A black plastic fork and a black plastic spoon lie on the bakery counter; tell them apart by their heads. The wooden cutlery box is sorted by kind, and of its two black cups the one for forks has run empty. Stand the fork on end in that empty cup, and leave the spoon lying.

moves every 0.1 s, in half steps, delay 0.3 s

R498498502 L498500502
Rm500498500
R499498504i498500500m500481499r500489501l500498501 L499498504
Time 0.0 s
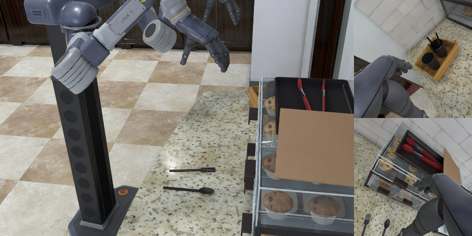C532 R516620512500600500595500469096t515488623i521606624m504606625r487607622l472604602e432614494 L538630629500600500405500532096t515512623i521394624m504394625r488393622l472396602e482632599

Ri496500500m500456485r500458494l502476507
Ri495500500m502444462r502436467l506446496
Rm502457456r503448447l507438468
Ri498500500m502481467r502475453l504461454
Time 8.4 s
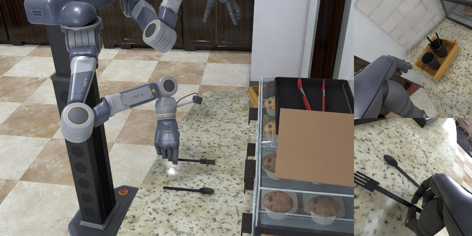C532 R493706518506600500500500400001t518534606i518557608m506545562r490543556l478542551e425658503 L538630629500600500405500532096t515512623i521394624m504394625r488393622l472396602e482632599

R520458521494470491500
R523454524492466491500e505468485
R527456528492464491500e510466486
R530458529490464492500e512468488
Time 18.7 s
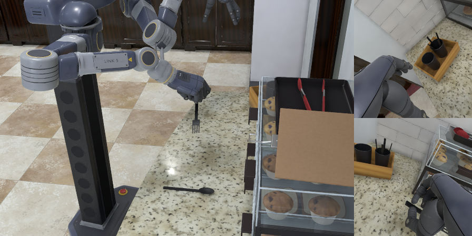C532 R516665551524591534596483477001t517535607i519557608m507544567r490541560l479541554e417616494 L538630629500600500405500532096t515512623i521394624m504394625r488393622l472396602e482632599

R568470575522506488500e596552516
R568472575522508488500e598552527
R568474575522508488500i500496498e593554534
R570476575522506488500t501504498m500500499r499501499l500500499e589552543
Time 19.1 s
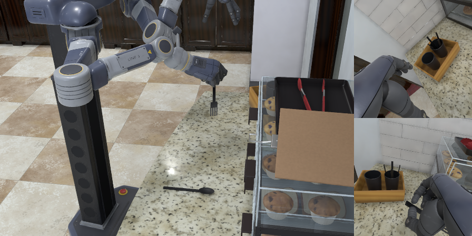C532 R532657567533582547593480469001t517535607i519557608m507544567r490541560l479541554e438627495 L538630629500600500405500532096t515512623i521394624m504394625r488393622l472396602e482632599

R572480575522506488500t501505498i501495497m500500498r499501498e584552550
R572484575522508488500l500501498e582552561
R574488574523508490500t501506497i501494496m500500498r500501498e575550566
R576490574523506490500t501507497r500501498e567546571
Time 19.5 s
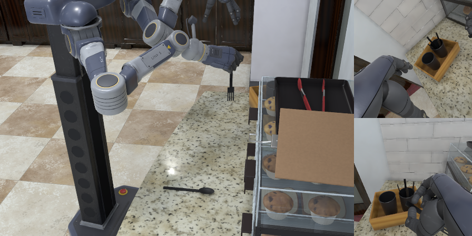C532 R548651583542569558589478461001t517535607i518557608m507544566r490541559l478541553e458638504 L538630629500600500405500532096t515512623i521394624m504394625r488393622l472396602e482632599

R578494572522508488500m500501498e560546577
R579500569522508486500i501494497l500500499e555544582
R578504563522508488500e545540581
R573508556521506490500e536536579
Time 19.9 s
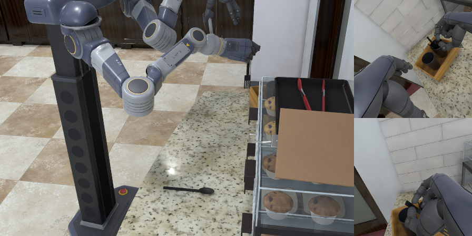C532 R568649602551553568585479452001t518535607i519557607m507545564r490543557l478542552e474648520 L538630629500600500405500532096t515512623i521394624m504394625r488393622l472396602e482632599

R563512546517506491500e527530570
R550514532513504492500e518524558
R534510518509504494500e509516539
Re503508518
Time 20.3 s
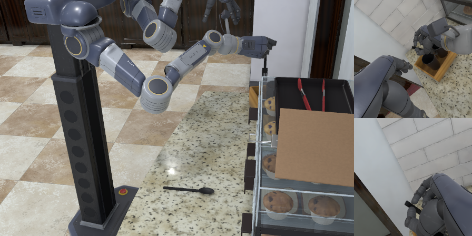C532 R583650613557540572582481446001t518534607i519556607m507545563r490543556l478542551e482655536 L539630630500600500405500532096t515512623i521394624m504394625r488393622l472396602e482632599

R500498500502500498500t500507496i501496498
Rt500505497i500498499
Rt500504498i500498500m500499502r500500501l501500501
R500506500500502498500m500499503r500499502l501499502
